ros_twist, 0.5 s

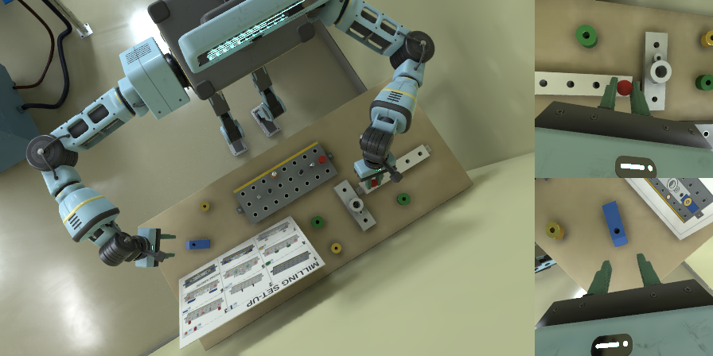R 443 -489 49, 23 36 -91, 84 -54 0, 46. L 606 164 67, 46 -7 -88, -16 -99 0, 23. Base. Camera 558 -179 1199, -12 6 -99, 52 86 -2

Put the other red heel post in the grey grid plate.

right_twist: {linear: {x: 0.000, y: 0.000, z: 0.000}, angular: {x: 0.00, y: 0.00, z: 0.00}}
right_gripper: {position: 0.046}
left_twist: {linear: {x: -0.012, y: -0.167, z: 0.119}, angular: {x: 0.00, y: 0.00, z: -0.51}}
left_gripper: {position: 0.000}
cmd_vel: {linear: {x: 0.000, y: 0.000}, angular: {z: 0.000}}
